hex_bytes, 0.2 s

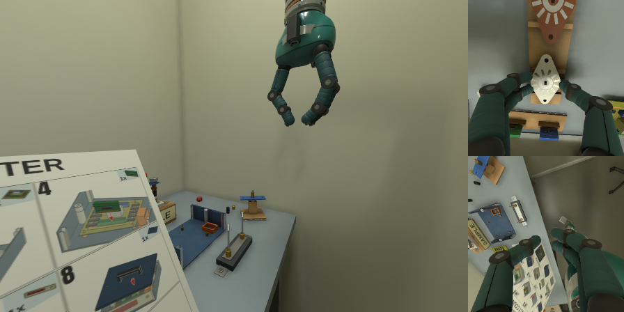R 111 -39 270, -1 100 0, 74 0 -67, 15, tips 0 -17 145, 12 16 147, -12 16 147. L -440 256 175, 0 100 -1, 47 1 88, 41, tips 0 30 145, 12 -29 146, -12 -27 147. Base. Camera 282, 0 11 99, 100 0 0

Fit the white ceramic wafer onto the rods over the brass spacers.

800800800800800800DF48008008008008008008008008007FB80F75980080080ECB5800800800800800800800800800800800800
